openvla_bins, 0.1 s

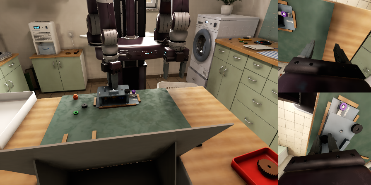R -127 -39 799, -1 87 50, 64 38 -66, 25. L 155 -78 740, -1 87 49, 99 -7 15, 65. Base. Camera 444, 1 -87 -49

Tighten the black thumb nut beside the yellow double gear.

128 128 128 127 165 150 51 128 128 128 128 128 128 175 128 128 128
